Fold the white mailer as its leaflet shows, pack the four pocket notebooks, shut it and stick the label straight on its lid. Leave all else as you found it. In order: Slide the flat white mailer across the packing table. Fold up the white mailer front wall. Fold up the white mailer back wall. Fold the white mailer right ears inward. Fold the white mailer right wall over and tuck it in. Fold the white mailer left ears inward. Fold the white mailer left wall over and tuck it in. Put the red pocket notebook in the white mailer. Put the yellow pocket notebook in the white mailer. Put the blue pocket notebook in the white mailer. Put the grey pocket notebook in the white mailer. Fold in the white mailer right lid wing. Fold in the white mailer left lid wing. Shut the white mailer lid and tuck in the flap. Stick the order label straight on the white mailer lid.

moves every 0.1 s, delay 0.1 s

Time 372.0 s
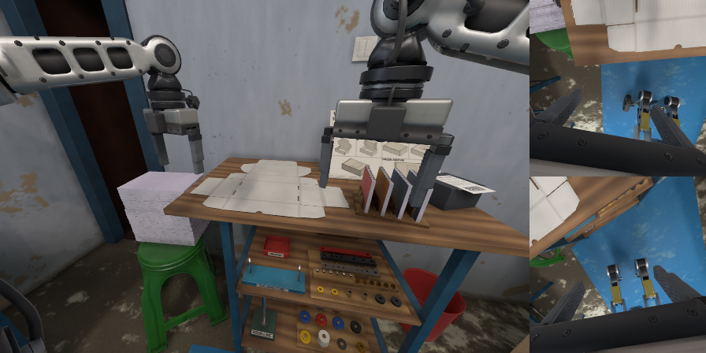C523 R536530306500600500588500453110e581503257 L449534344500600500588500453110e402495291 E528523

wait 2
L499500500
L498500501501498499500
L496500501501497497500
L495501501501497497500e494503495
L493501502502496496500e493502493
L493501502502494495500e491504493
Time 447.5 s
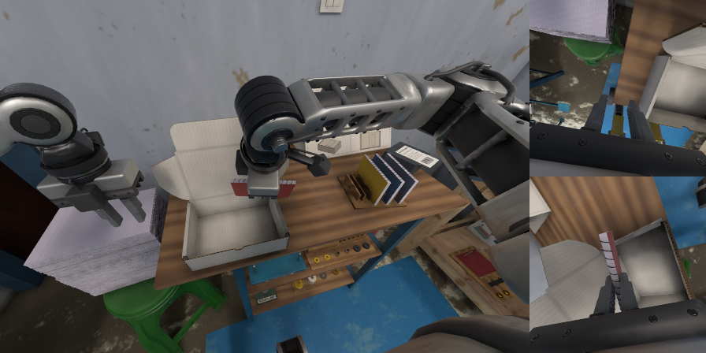C542 R491568317494590544505544411010e560521316 L430574299500600500597500523033e378522250 E485542

R468526499511487499500
R483534502512493501500
R495538503513498503500
R500536502513500504500
R500531501512500504500
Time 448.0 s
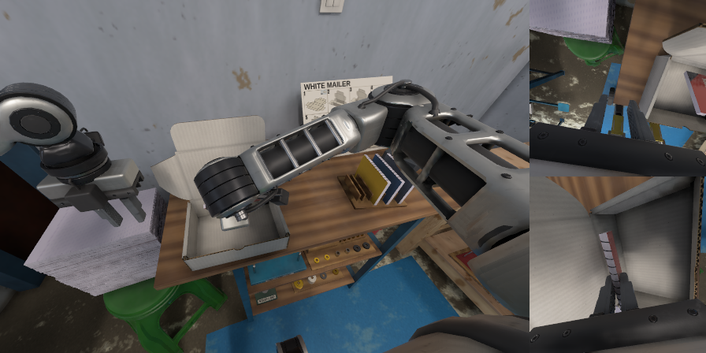C542 R479582317486579559519561423010e550528317 L430574299500600500597500523033e378522250 E485542

R501525501510500503500e489514498
R501519500508500502500e488504499
R501510500505500501500
R500502501502500501515
R500498503499501500500
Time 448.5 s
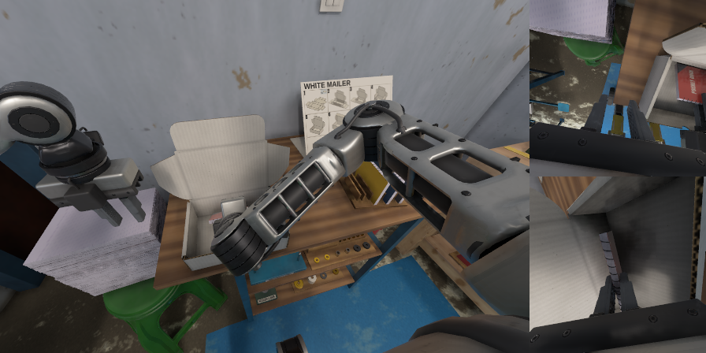C542 R479594317482567572516574435010e544534317 L430573299500600500597500523033e378522250 E485542

R500498504497501499517
R500502502492500498500
R501507497487500497505
R502512493484500496500
R502515491483500495500
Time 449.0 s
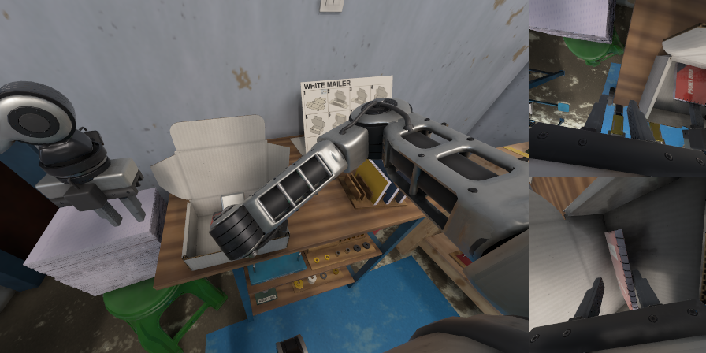C542 R479595318485575564517566427046e547533317 L430573299500600500597500523033e378522250 E485542

R502515490483500496500
R502513491484500497500
R502510493487500497500
R501507495490500497500
R501505496491500498500
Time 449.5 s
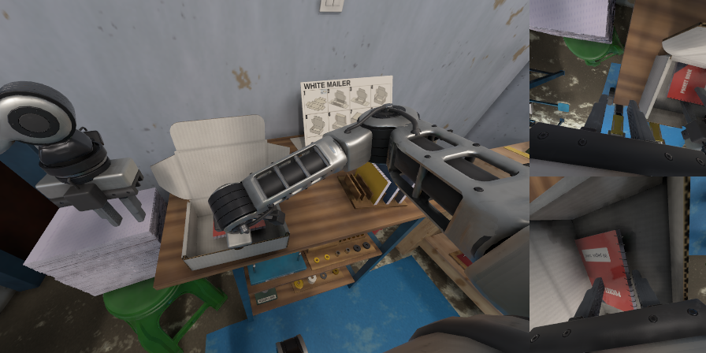C542 R480602313491592539521540411046e551535317 L430573299500600500597500523033e378522250 E485542

R501503496492500498500
R501501497495500499500
hold
hold
hold
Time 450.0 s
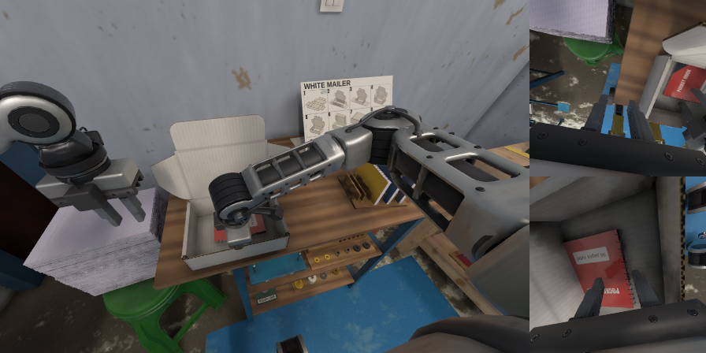C542 R481604311493596528522529407046e552536317 L430573299500600500597500523033e378522250 E485542

R502482493
R506463487500500500490
R515455488500502500500e511473501
R524457493499505500497e522473499 Le500499500
R536467502498512501500
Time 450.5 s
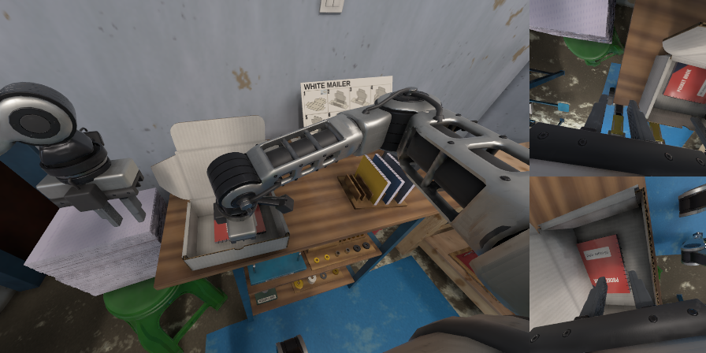C542 R485589307494596529520529406032e554530317 L430574299500600500597500523033e378522250 E485542

R546478510497517502500
R552485515497520502500
R553489516496521502500
R552491517496522502500
R553492519497523502495
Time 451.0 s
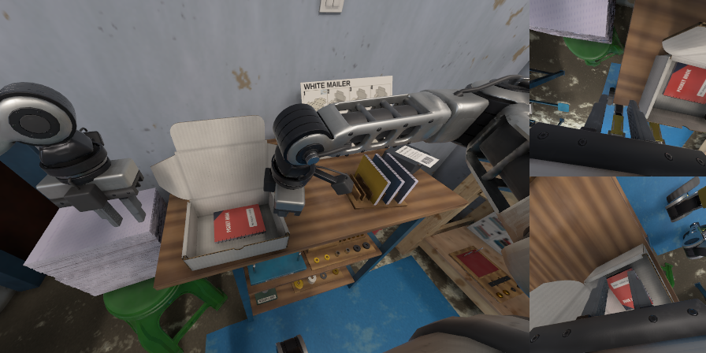C542 R511578313498597524486524404032e581524311 L430574299500600500597500523033e378522250 E485542

R553493521497524502500
R553494522496524502500e541499467
R552494524495525503500
R552494527496527503500
R553495529496529502500
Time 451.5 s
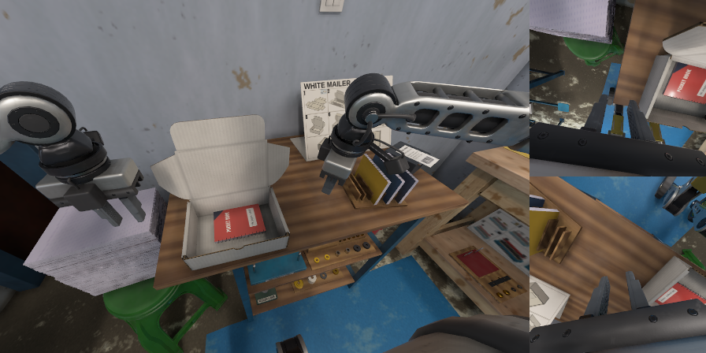C542 R540574325502599516442515420027e605524294 L430573299500600500597500523033e378522250 E485542

R552495531495530503500
R551495533495530503500
R551496534496531503500
R550497533496530503500
R546500531496528502500e498497502
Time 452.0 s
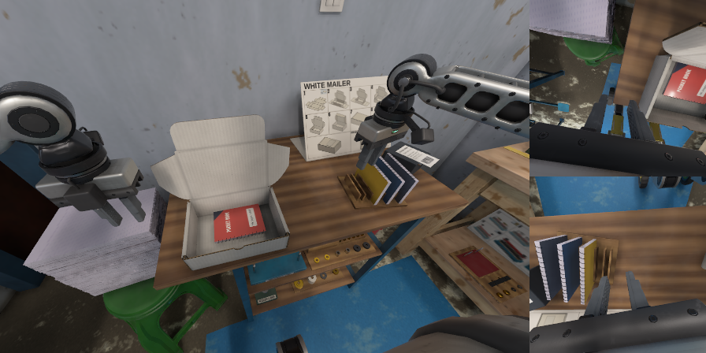C542 R572571344502600504405503469027e613526284 L430573299500600500597500523033e378522250 E485542

R536510525497523502500
R524519518498515501500
R511516509499507500500
R502506503
hold
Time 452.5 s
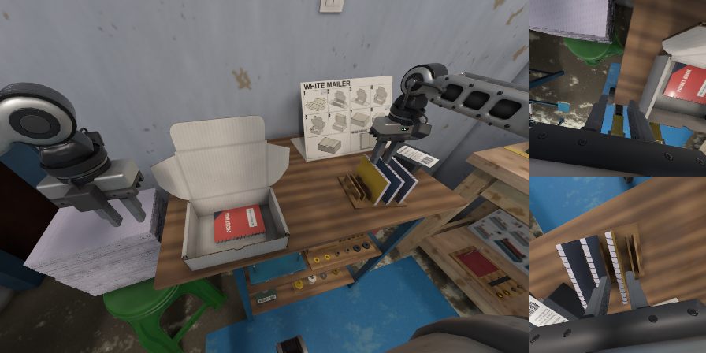C542 R583577352499600500400499493027e611526286 L430574299500600500597500523033e378522250 E485542

hold
R500510500
R500520501
R500524501
R500522500500501500500
